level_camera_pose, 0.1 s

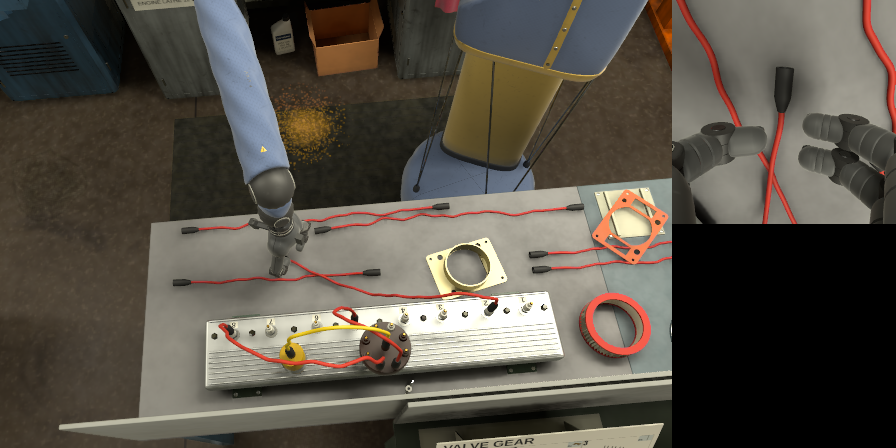R -156 1301 502, 2 100 -1, 39 0 92, 27, tips 0 -25 158, 15 24 160, -15 23 160. Base. Camera 1350, -3 91 41, 100 3 0
R461825376502600499539500592027t500500500i500500500m500500500 B500500500

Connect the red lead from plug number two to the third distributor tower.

R461827375500600501539499592026
